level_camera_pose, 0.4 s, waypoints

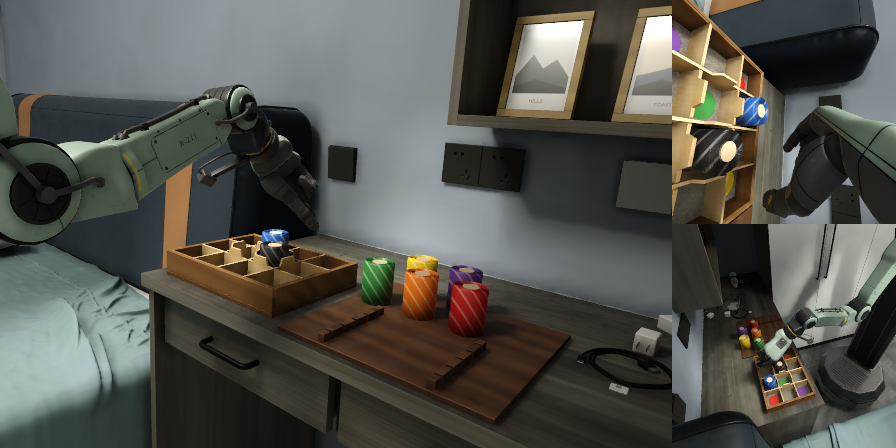R -39 183 906, 66 75 8, -11 -1 99, 44, tips 19 13 149, 19 99 150, 8 52 89, -14 48 79. Camera 311, 1 21 98, 100 -6 0
R490546476566575508489499599044t500500500i500500500m500500500r500500500

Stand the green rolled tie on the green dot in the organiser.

R521551451571570508489500599044t500501500
